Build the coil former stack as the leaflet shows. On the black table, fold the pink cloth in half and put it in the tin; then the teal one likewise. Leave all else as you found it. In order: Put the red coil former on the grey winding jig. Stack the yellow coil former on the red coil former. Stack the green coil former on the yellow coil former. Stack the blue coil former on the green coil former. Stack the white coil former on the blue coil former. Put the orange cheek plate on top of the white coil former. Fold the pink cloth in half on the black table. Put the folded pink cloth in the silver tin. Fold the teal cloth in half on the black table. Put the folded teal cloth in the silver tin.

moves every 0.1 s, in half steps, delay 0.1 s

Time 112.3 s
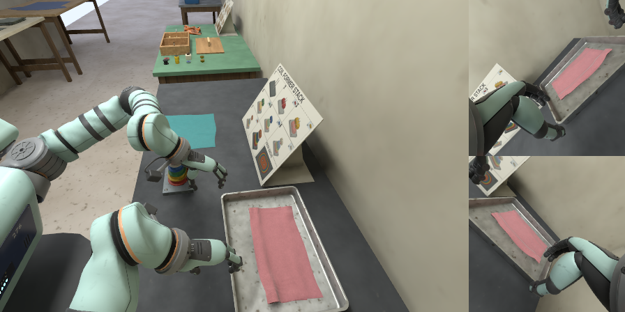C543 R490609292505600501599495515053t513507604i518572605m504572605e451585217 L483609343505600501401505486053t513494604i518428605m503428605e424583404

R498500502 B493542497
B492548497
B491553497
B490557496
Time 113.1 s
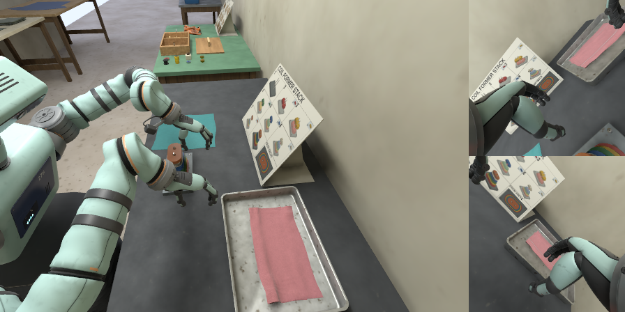C543 R477609332505600501599495513053t513507604i518572605m504572605e436585258 L470609384505600501401505488053t513494604i518428605m503428605e413583446

B488570496
B488570495
L496500500 B488570495
B489569496
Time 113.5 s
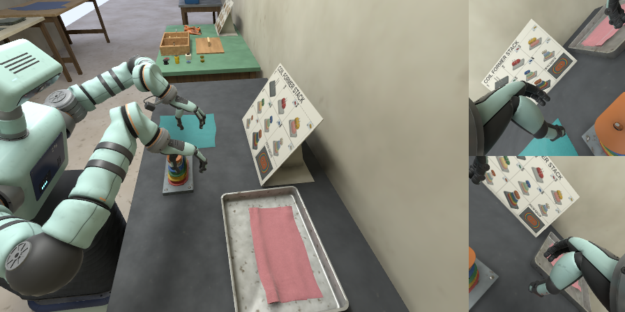C543 R468609360505600500599495511053t513507604i518572605m504572605e426585287 L462609412505600500401505489053t513494604i518428605m503428605e405583475

B489567496
B489564496
B489561496
B490558496
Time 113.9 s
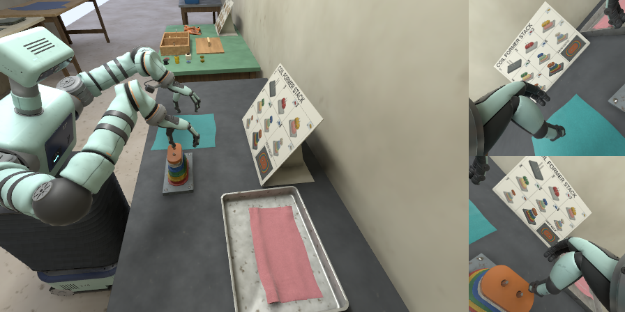C543 R460609388505600500599495510053t513507604i518572605m504572605e417585314 L455609439505600500401505490053t513494604i518428605m503428605e399583503

B491554496
B492549497
B493543498
B494538498
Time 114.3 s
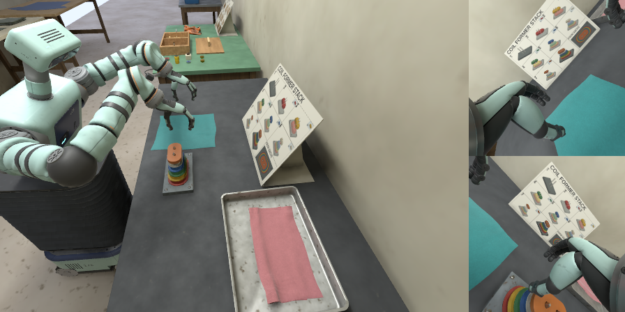C543 R453609410505600500599495509053t513507604i518572605m504572605e410585337 L449609461505600500400505491053t513494604i518428605m503428605e394583526

B495531498
B495525498
B496518499
B498511499
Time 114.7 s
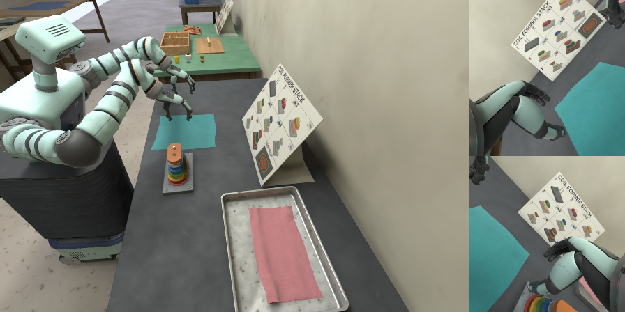C543 R450609423505600500600495508053t513507604i518572605m504572605e406585350 L446609474505600500400505492053t513494604i518428605m503428605e391583539

hold
hold
hold
hold
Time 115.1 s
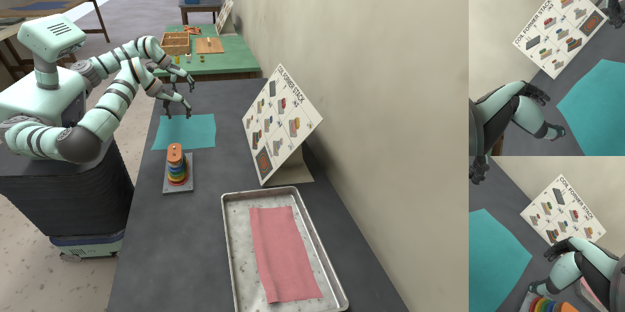C543 R449609425505600500600495508053t513507604i518572605m504572605e405585353 L445609476505600500400505492053t513494604i518428605m503428605e390583542

hold
hold
hold
R490510500t500498500i500502500m500502500 L490510500t500502500i500498500m500498500
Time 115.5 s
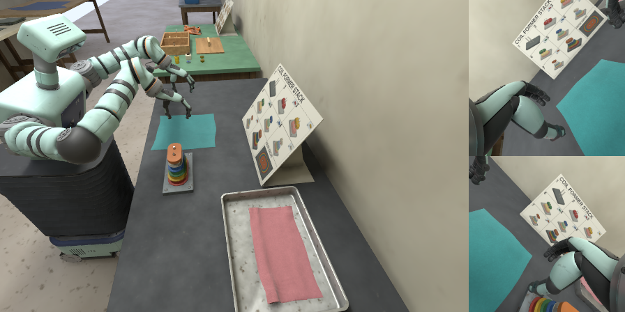C543 R449609425505600500600495508053t513507604i518572605m504572605e405585353 L445609476505600500400505492053t513494604i518428605m503428605e390583542

R478522503 L478522501
R462538505500500502500 L462538503500500502500
R448556507500500504500 L448556503500500504500
R436568510500500506500 L436568502500498504500
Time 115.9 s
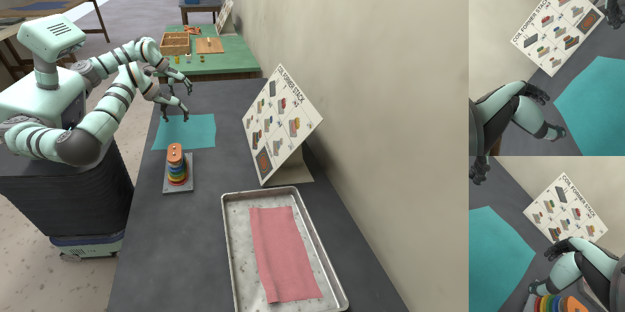C543 R445614425505600500600495508056t513505604i518574605m504574605e405586351 L441614477504600500400504492056t513495604i518427605m503426605e389584544

R432574510500498506500 L432576504500498504500
R434578508 L434578504500500506500
R442578507500500504500 L442576503
R462568505 L462570501
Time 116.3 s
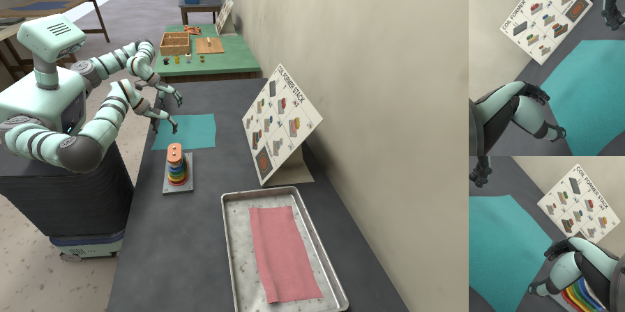C543 R431630427502600500600498509056t513505604i518574605m504574605e405591350 L427630477502600500400502492056t513495604i518426605m503426605e387588549

R484556502 L484558500500500502500
R494540500 L494540500
R498526500 L498524500
R498512500
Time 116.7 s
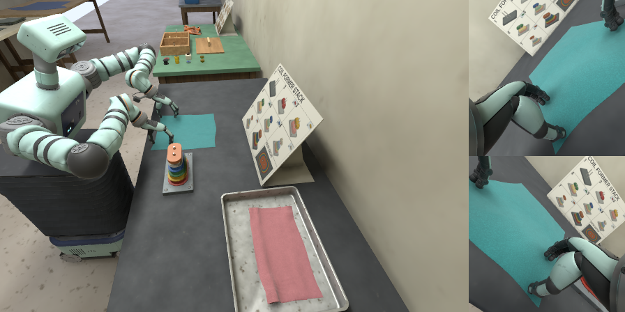C543 R426643428501600500600499508056t513505604i518574605m504574605e406597351 L422643478500600500400500492056t513495604i518426605m503426605e387595550

hold
hold
Rt500503500i500497500m500497500 Lt500496500i500502500m501503500
Rt500506500i500494500m500495500 Lt500494500i500505500m500505500
hold
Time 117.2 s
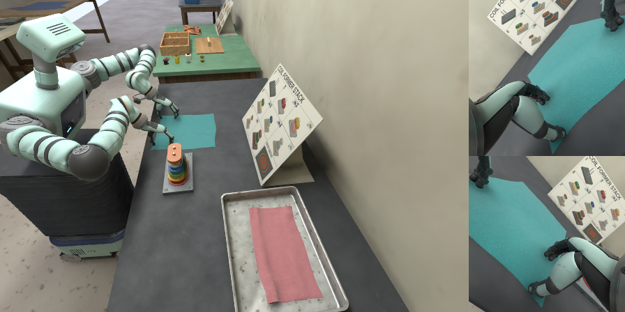C543 R426644428501600500600499508056t512505604i518573605m503574605e406598351 L422644478501600500400501492056t513495604i518427605m503426605e387596550

Ri500495500 Lt500494500i500505500m500505500
Rt500505500i500495500m500495500 Lt500495500i500505500m500505500
Rt500505500i500495500 Lt500495500i500505500
Rt500505500i500495500m500499500 Li500505500m500505500
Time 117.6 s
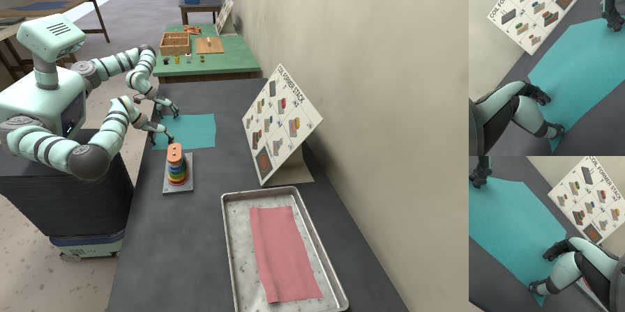C543 R426644428501600500600499509050t512507604i518567605m503573605e406598351 L422644478501600500400501492048t513490604i518432605m503428605e387596550

Rt500505500i500495500 Lt500496500i500505500
Rt500505500i500495500 Lt500496500i500505500m500505500
Ri500495500 L498504500t500496500i500506500m500505500
Rt501500500i500495500 Lt500496500i500506500m500505500
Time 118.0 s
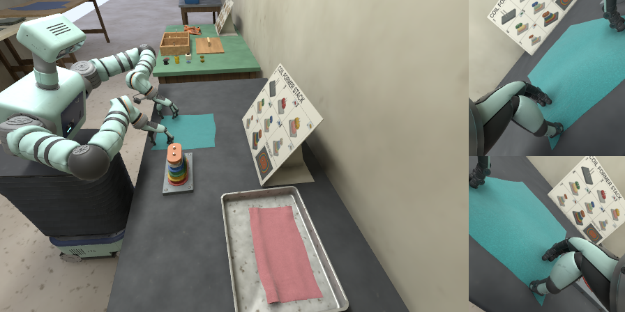C543 R426644428501600500600499509046t512509604i518562605m503573605e406598351 L422644478501600500400501492042t513488604i518438606m503430605e387596550

Ri500494500 Lt500495500i500506500m500505500
Li500507500m500505500
Rt500504500i500497499m500499500 Lt500495500i500503499m500505500
Rt501512499i500492498m500496500 Lt500495500m500506500
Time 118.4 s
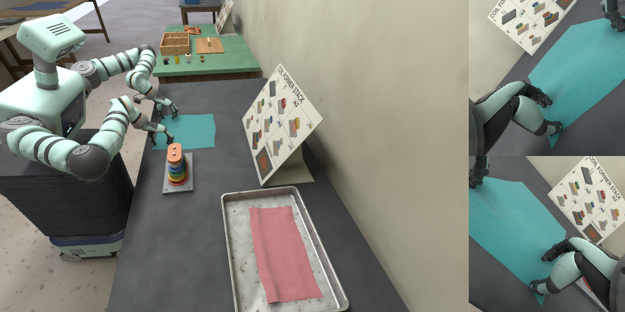C543 R426644428501600501600499508045t513509604i518561606m503572605e406598351 L422644478501600500400501491036t513485605i518439606m503434606e387596550

Rt501519497i500487496m500494499 Lt500495500m500505500
Rt501521496i500487496m500493499 Lt500495500m500506500
Rt501517496i499490497m500492499 Lt500494500i500501500
Rt501511498i499493499m500492500 Lm500501499
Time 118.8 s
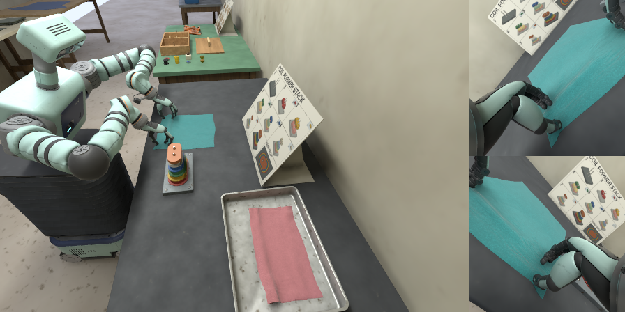C543 R426644428501600501600499508024t513523603i518550603m503569604e406598351 L422644478501600500400501492031t512483605i518441605m503437606e387596550

Rm500492500 Lt500493499
Rt500505500i500496500m500492500 Lt500492499
Rt500506499i500495499m500492499
Rt500507498i500493499m500492499 Lt501494499i500503499m501501500
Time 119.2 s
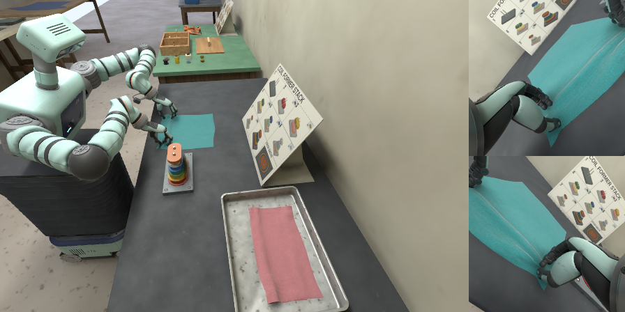C543 R426644428501600500600499509009t514532601i517544602m503563605e406598351 L421644478500600500400500492027t512480605i518441605m503438605e387596550

Rt500508498i500492498m500494499 Lt501487496i500508498m501504499
Rt500508497i500491497m500495499 Lt502480494i499513497m500506499
Rt501510497i500490497 Lt502480494i499511497m500506499
Rm500497499
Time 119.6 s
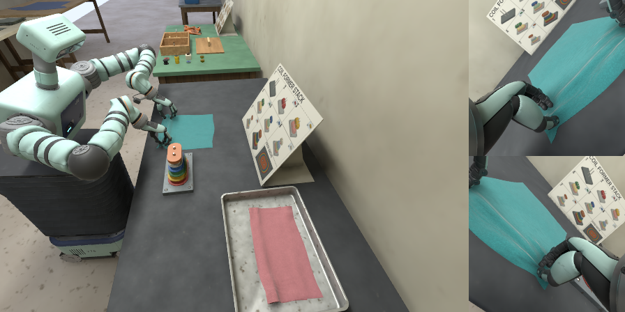C543 R426644428501600501600499509004t514533602i518544604m503556604e406598351 L421644478500600500400500492014t513471603i518448604m504441604e387596550

Ri499490496m500497500 Li500504499m500505499
Rt501511496i498489496m500497500 Lt501493497i500505498
Ri497488495 Li500506498m500504499
Rt501511496m500498500 Lt501492497m500503499
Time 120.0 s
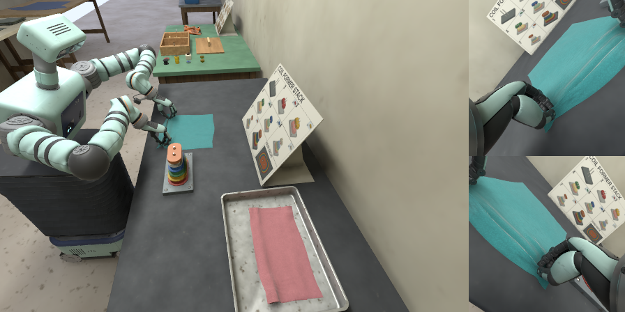C543 R426644428500600501600499508001t514534602i520543605m503552603e406598351 L422644478500600500400500492002t514463601i517452603m504446604e387596550

Rt501512496i498487495m500498500 Li500507498m500503500
hold
Rt504513496m500498500 Lt500492497i500508498
Rt504514495i502485494 L500500498t500491497m500502500
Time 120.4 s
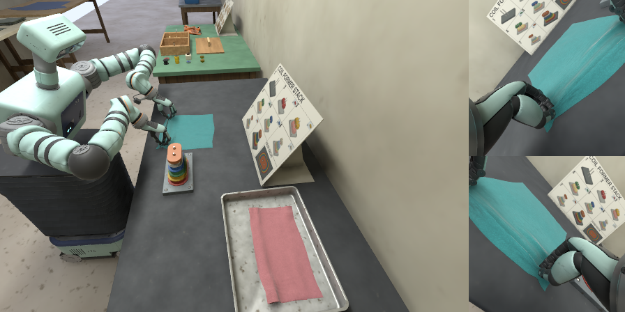C543 R426644428500600501600499509001t510533602i514543605m503550603e406598351 L421644478500600500400500492000t514463601i518452603m504449603e387596550

R502496500m500498500 L502492498
R506486502 L506482498t501490496i499509497m500502500
R516470502t503514494i498485493m500498499 L514470500
R522458501t504513495m500498499e500488502 L522460501t501490496i499510497
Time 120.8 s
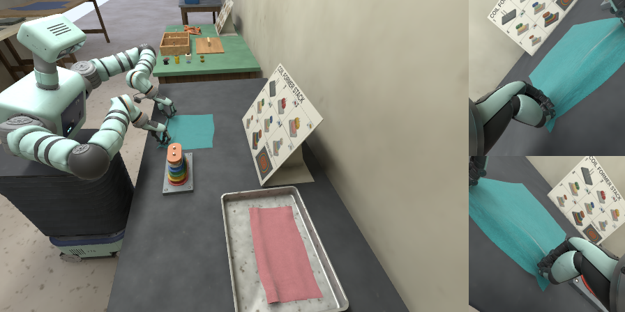C543 R427642429500600500600500509000t511536602i519541605m503548603e407597351 L422642477500600500400500491000t514462602i518452604m504451603e387595549

R520464501 L520464501m500501500
R514478502 L514478500t501489496i499510496
R506488502500500500500 L506488500i499511496m500502500
R500496500 L500496500t501488495
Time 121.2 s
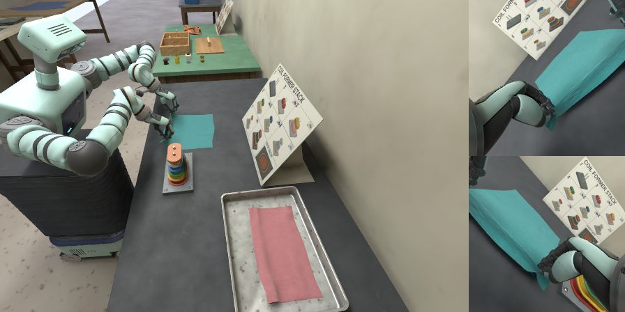C543 R431635429500600500600500508000t510537602i518540605m503548603e406595352 L427635478500600500400500492000t514462602i518452605m504452603e387591549

Lm500502499
R498500500 Li500512495
hold
hold
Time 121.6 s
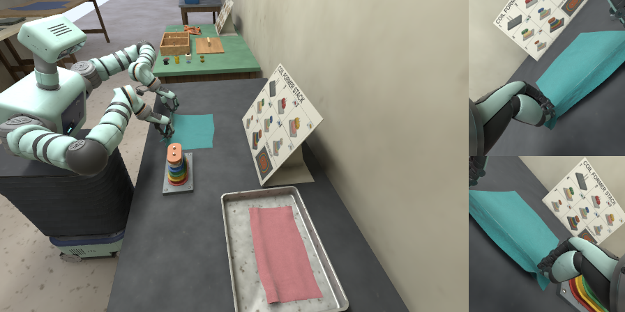C543 R431634429500600500600500509000t510537602i518540605m503548603e406594352 L427634478500600500400500492000t513462602i517452605m503453603e387591549

hold
R508498500500500498500 L508498500500500498500
R520494501500500496500 L520492501500500494500
R540488503500500490500 L540488503500500490500
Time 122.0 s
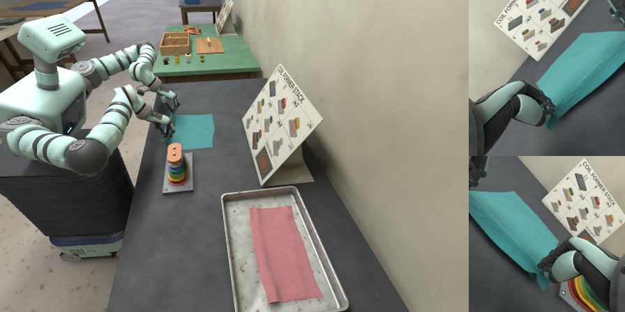C543 R433634429501600500600499509000t510537602i518540605m503548603e407594352 L429634478501600500400501491000t514462602i519452605m503453603e387591549

R558484505502500484500 L560486504502500486500
R572490504502502482500 L574490506502502482500
R580498506501502480500 L580498506501502480500
R582508508501500478500 L582506508501500478500
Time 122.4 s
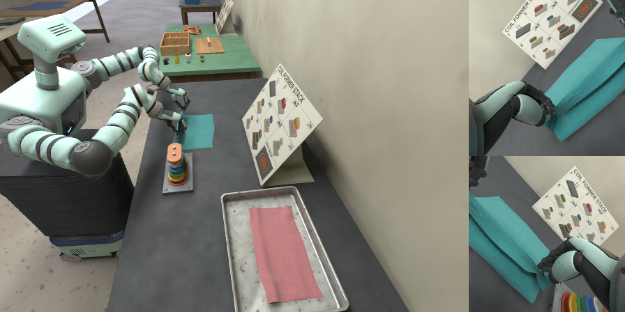C543 R447631430512599501599488508000t510537602i518540605m503548603e408597354 L443632479512599501401512492000t514462602i519452605m503453603e389594547

R578516506501500478500 L582514506501500478500
R570518504503500480500 L572520506501500480500
R558522505502500482500 L558522505502502482500
R542526503502502484500 L542526503502502484500
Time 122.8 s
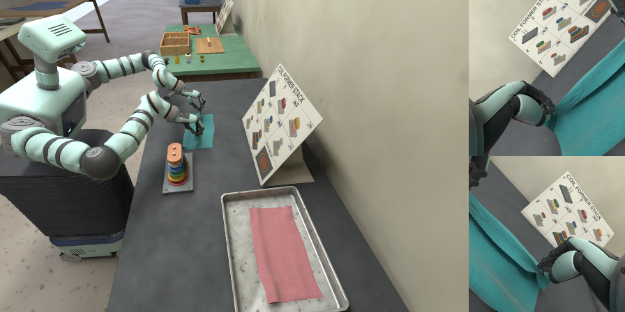C543 R464635432525597502596474508000t510537602i518540605m503548603e409604357 L461635480526597502404526492000t514462602i519452605m503453603e392601545

R530530503502500488500 L530530503500500488500
R520528501502500490500 L520528501500500490500
R512522502 L514522500
R506514500500500496500t504504498i499495497m500502500 L506514500500500496500t500496498i498505498m500497501
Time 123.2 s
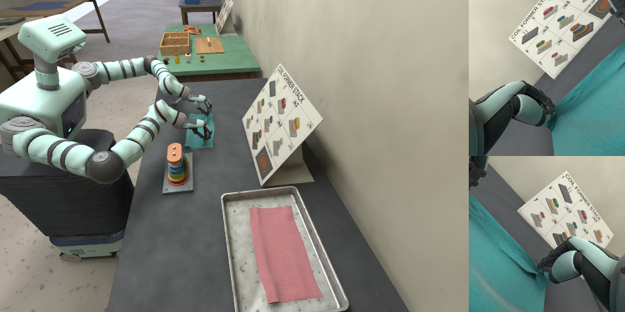C543 R471641432533594502594467507000t510537602i518540605m503548603e410610358 L468640481533594502406533493000t514462602i519452605m503453603e393607543

R502506500t503490502i500511502m500509502 L502506500t499511502i499494500m500490502
R504502500t503480503i500518501m500514502 L504502500t499521502i499486500m500485502
R510498500t504477503i500520501 L510498502t500523502i500485500
R514496502t502484501i500516499 L514498502t500515501
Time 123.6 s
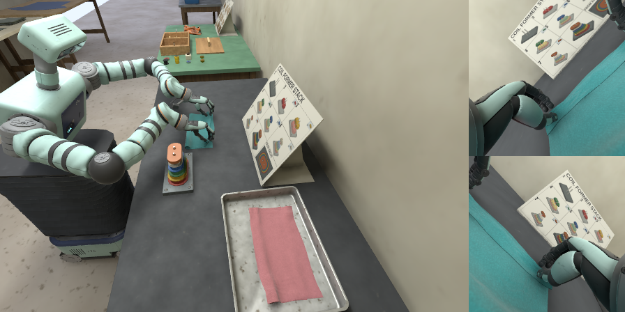C543 R473642432534594502594466507016t512526604i518551606m503558605e410611359 L469642481534594502406534493018t513474604i518444605m503442605e393608543

R516498502t500493500 L514498500i500496500
R516498502i500504500 L516498500
R516496502t500499500 L516496502
R510486500 L510486502
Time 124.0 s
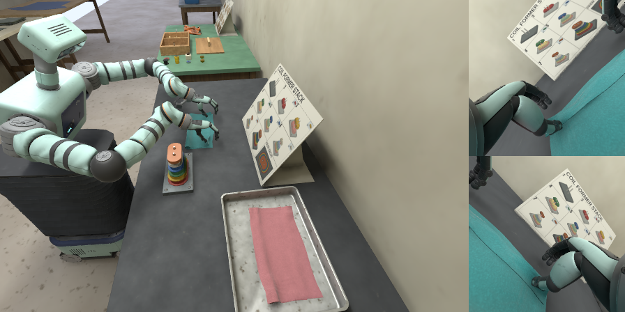C543 R476641433534594502594466507035t512515604i518563605m503562605e410611360 L473641481534594502406534493034t513485604i518437605m503438605e394609541

R500474500500500500500 L500472500
R476462499500500506500t500501500e500470496 L478460499500500506500t500499500
R454456497500500514500 L454456497498500514500
R434460494499500522500 L434460494499500520500
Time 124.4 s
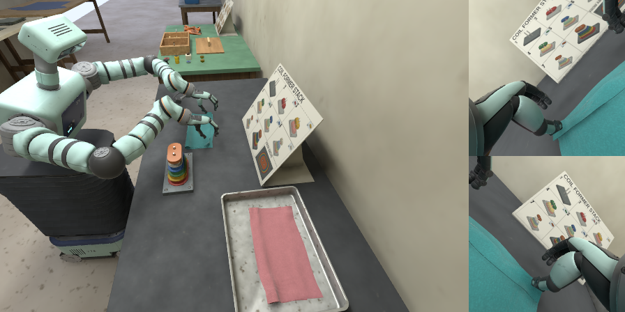C543 R474635433531595502595469507035t512515604i518563606m503562605e410607360 L471635481531595502405531493034t513484604i518438605m503438605e394605541

R426470494497500524500 L426470494499500524500e490460512
R442480495499500520500 L440480496499500520500e492466508
R462488497498500514500 L462488497500500514500
R480494499 L482496498
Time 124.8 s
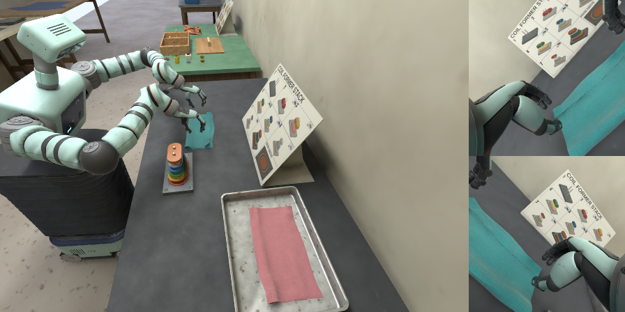C543 R461629431517599502598483507034t513516604i518563606m503562605e409600358 L457629480517598501402517493034t513484604i518438605m503438605e392598544

hold
hold
hold
R492510496500500504500 L490508500500500504500
R484520492500500508500 L480518501498500508500
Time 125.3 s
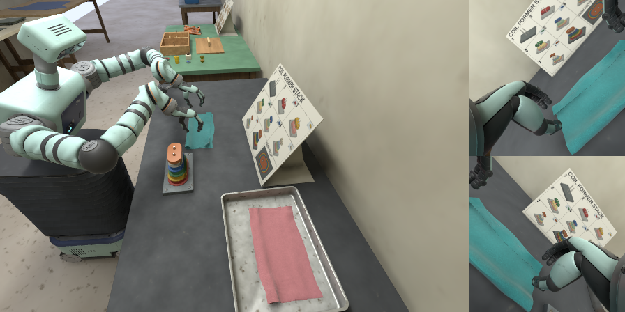C543 R459628431515599501599485507034t513516604i518563606m503562605e409599357 L456629480515599501401515493034t513484604i518438605m503438605e391596544

R474534485498500514500 L470534499498498516500
R466546481499498520500 L462546499499498520500
R472550483498498516500 L466550499498500516500
R482546490500500510500 L480548501500500510500
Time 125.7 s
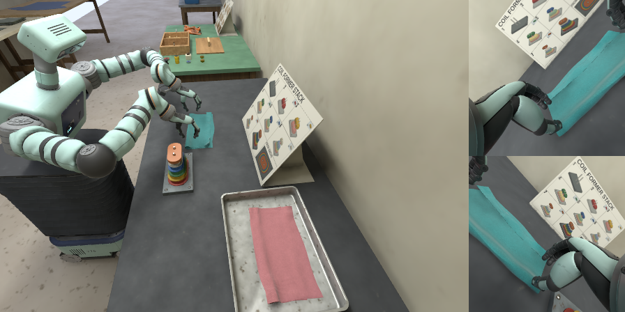C543 R454636428505600500600495508034t513516604i518563606m503562605e408601354 L450636480505600500400505492034t513484604i518438605m503438605e391598545

R490536496 L490534500
R496522498 L496520498
L498510500
hold
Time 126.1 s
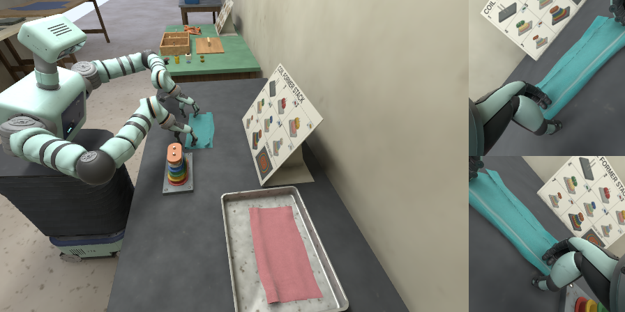C543 R452644427500600500600500508034t513516604i518563606m503562605e407605353 L447643480500600500400500492034t513484604i518438605m503438605e391601546

R498504500 L498502500
hold
Rt500503500i500496500m500498500 Lt500497500i500502500m500502500
R500502500t500505500i500494500m500495500 L500502500t500495500i500504500m500504500
L502502500t500495500
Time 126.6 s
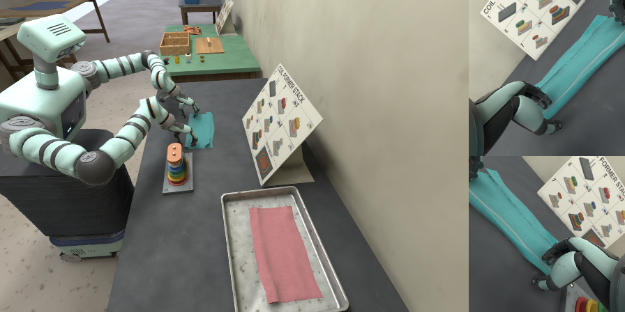C543 R452644427501600500600499508033t513517604i518562606m503562605e407605353 L447644480501600500400501492032t513483605i518438605m504438605e391601546

Rt500504500i500493499m500495500 Lt500495500i500504500m500504500
R498504500t500504500i500493499m500495500 Lt500496500i500504500m500504500
Rt500504500 Lt500496500i500504500m500504500
Rt500504500i500495500m500496500 Lt500496500i500504500m500504500
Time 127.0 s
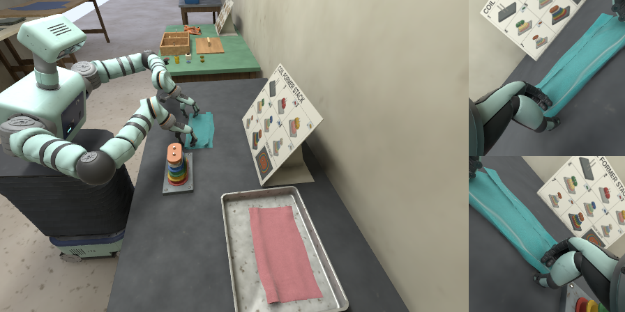C543 R452644427501600500600499508022t513522604i518555605m503557605e407605353 L447644480501600500400501492023t513477605i518442605m504441605e391601545

Rt500504500i500496500m500501500 Lt500496500i500504500m500504500
Rt500504500i500496500m500501500 Lt500496500i500504500m500504500
Rt500504500i500495500 Lt500496500i500505500m500504500
Rt500504500i500494500 Lt499496500i500505500m500504500
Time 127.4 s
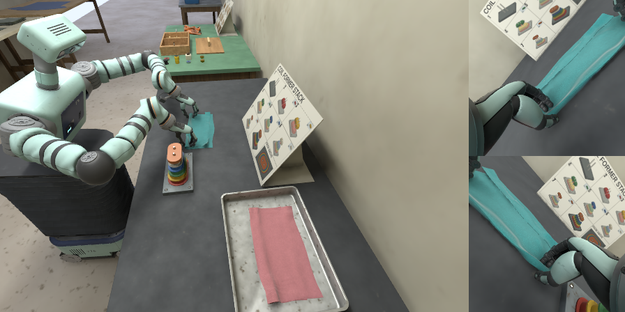C543 R452644427501600500600499508015t513527604i518552606m503557605e407605353 L447644480501600500400501492014t513473605i518446605m504445605e391601545

Rt500504500i500499500 Lt499496500i500506500m500504500
R498504500t500505500i500499499 Lt500496500i500506500m500504500
Rt500505500 Lt500495500i500507499m500504500
Rt500505499 Lt500495500i500508499m500504500
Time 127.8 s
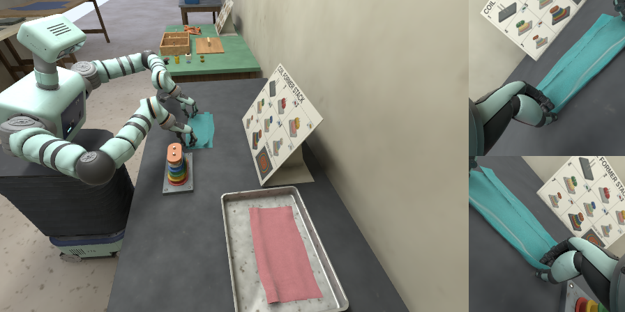C543 R452644427501600500600499508012t513530605i518552606m503557605e407605353 L447644480501600500400501492006t513468605i518450606m504450605e391601545

Rt500506500 Lt500495500i500508499m500505500
Rt500506500 Lt500494499i500507499m500505500
Lt500493499i500507498m500505500
R500502500t500508499 L500502500t500497499i499503499m500506500
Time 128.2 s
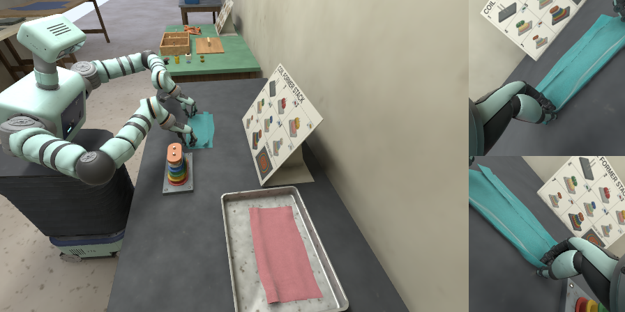C543 R452644427500600500600499508008t513534605i518552606m503557605e407605353 L447643480501600500400501492000t513467606i518455606m503453606e391601545

R500494502t500509496i499494498m500498499 L502494500i499503499m500506499
R504484504t501517493i499487496m500493499 L506486500m500507499
R514468504t502522489i499483494m500491498 L514470500t501491497i500505498m500503498
R520458501t502521490 L520458499t502483494i499510496m500504497
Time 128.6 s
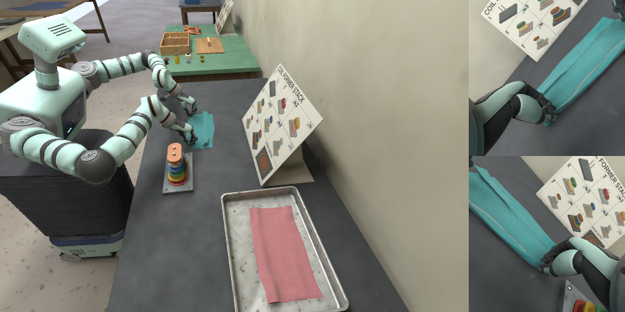C543 R453641427500600500600500508000t513539604i518550605m503555604e408604353 L449641480500600500400500492000t512468606i518456606m503458606e391600545

R518464502 L518466500t503475490i498515494m501506496
R514478502t502522490 L512480502t503474489i498516493m501507496
R506490502m501495498 L506490502
Lt503474489i496515493m500509495
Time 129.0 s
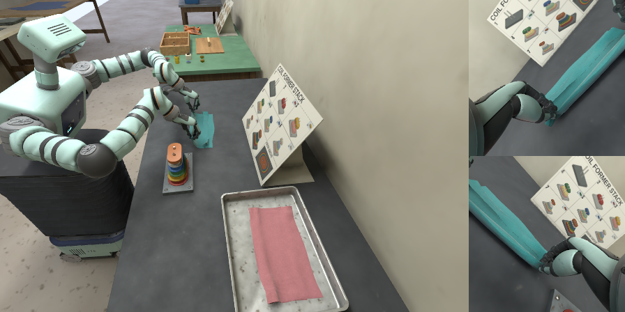C543 R457635428500600500600500508000t513539604i518550606m503554605e408600355 L452635480500600500400500492000t512465605i520457606m504457606e392597543

R498500498
Li498517492
Lm503508496
hold
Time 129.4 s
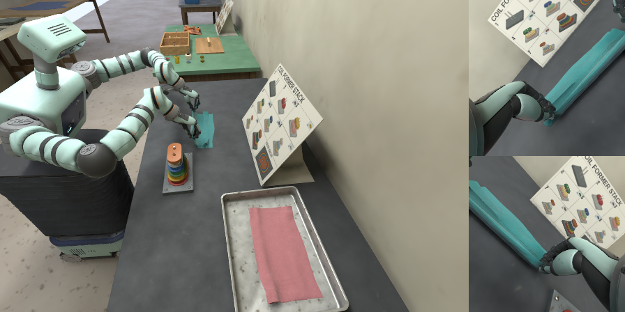C543 R457634428500600500600500508000t513540604i518550606m504554605e408600355 L453635480500600500400500492000t510464605i517456606m501458605e392597543

R500494500 L500494500
R504484500 L504482500
R510462502 L510462500
R518438502 L516440502
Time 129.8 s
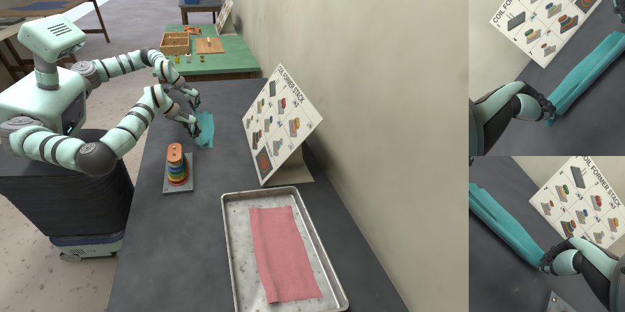C543 R458632428500600500600500508000t513540604i518550606m504554605e409599356 L454632480500600500400500492000t511464605i518456606m503457606e392596543

R520420501500500498500 L518420504500500498500
R516406502500500494500 L518408502500500494500
R510404502500500490500 L512404502500500490500
R504410500500500488500 L504408500502500488500
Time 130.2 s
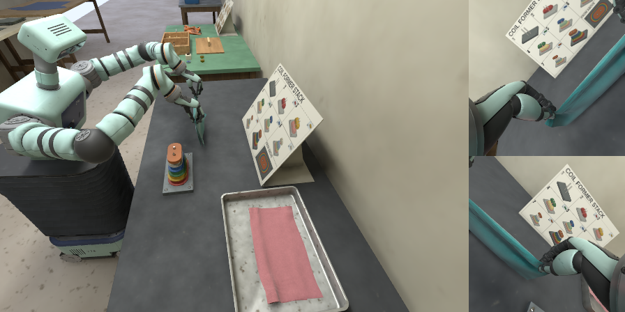C543 R462613428503600500600497508000t513540604i518550606m504554605e409591359 L458613480503600500400503492000t511464605i518456606m503457606e393589540

R500428500500500488500 L500428500502498490500
R498452500502500492500 L498452500502500492500
R498476498502500496500 L498474500
R500492500500500498500 L498490500500500498500
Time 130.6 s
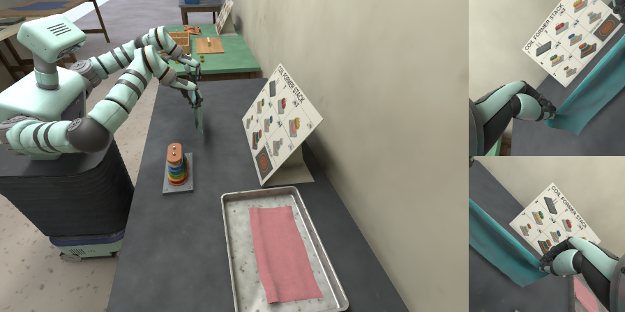C543 R463600428509600501599491508000t513540604i518550606m504554605e408583361 L458600480510600501401510492000t511464605i518457606m503457606e392582538

R498498500
hold
hold
hold
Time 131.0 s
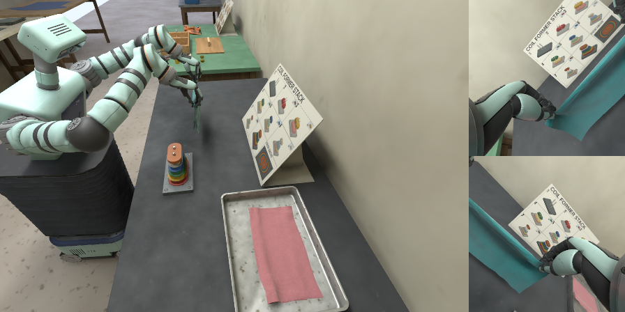C543 R463599428510599501599490508000t513540604i518550606m504554605e408583361 L458599480510600501401510492000t511464605i518457606m503457606e392581538

hold
hold
hold
hold
